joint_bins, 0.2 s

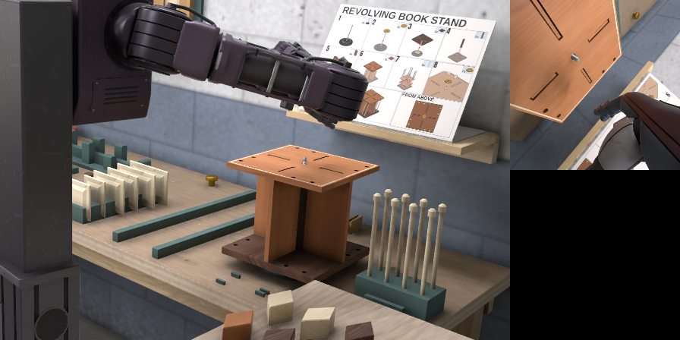R joints 73 35 -80 109 25 -79 -20, 590 -107 366, 67 -60 -43, 44 79 -42, 81, tips 13 -11 103, 20 88 105, 5 89 105, -9 34 56, -18 32 51. Torso joints 785. Base. Camera -660 -1161 696, 67 70 -27, 73 -68 6

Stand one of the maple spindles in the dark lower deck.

125 137 132 123 138 140 144 205 128 135 129 128 119 128 128 120 128 128 128 128 128 128 128 129 128 128 128
